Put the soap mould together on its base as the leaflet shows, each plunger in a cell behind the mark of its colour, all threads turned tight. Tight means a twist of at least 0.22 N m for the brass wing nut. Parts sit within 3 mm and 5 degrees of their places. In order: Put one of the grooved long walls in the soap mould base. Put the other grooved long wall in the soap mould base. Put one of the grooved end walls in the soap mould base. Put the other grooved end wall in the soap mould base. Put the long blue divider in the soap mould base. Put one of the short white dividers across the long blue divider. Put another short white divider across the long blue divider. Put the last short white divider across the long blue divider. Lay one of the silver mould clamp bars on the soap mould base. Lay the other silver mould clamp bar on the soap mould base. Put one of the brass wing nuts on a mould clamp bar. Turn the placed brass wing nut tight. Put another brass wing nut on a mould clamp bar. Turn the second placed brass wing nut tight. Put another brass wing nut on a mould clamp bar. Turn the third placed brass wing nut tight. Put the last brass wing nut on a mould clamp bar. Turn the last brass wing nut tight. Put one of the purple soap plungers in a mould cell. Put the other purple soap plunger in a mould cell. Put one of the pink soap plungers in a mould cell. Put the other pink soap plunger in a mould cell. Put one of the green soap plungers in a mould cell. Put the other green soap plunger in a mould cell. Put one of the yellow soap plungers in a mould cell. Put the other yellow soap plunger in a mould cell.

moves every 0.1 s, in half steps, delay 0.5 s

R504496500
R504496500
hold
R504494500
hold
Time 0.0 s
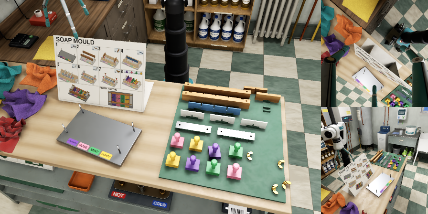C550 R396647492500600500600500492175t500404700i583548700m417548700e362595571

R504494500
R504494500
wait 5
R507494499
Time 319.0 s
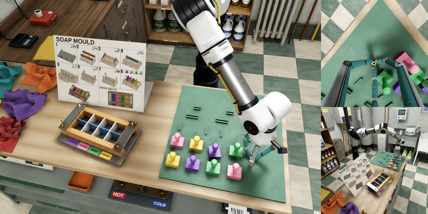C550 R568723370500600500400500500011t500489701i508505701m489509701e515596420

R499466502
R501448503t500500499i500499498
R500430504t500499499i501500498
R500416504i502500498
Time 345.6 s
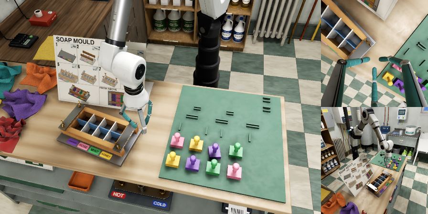C550 R469698393499600500599501484033t500477700i520511699m480511700e486556452

R602506440498478499500e516554453
R582510453498482499500
R554512471
R531510485
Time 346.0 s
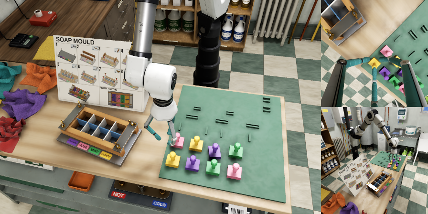C550 R492698380499600500600501500033t500477700i520511699m480511700e495559444

R515506496
hold
hold
R501496503500498500500
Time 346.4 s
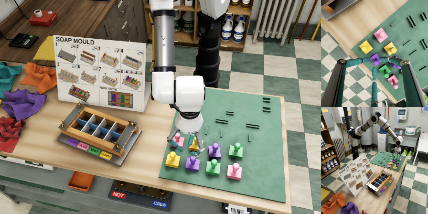C550 R509700369499600500599500514033t500477700i520511699m480511700e499566437

hold
hold
R498504504
R498510506
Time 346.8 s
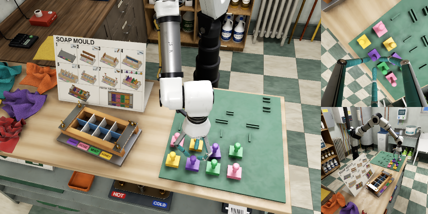C550 R513701366500600500599500516033t500477700i520511699m480511700e500568435

R495522507
R495532507
R495538507
R496538505
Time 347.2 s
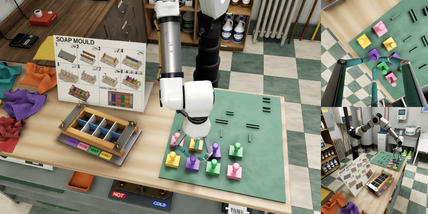C550 R513701366500600500599500517033t500477700i520511699m480511700e500568435

R498530504
R500522504
hold
hold
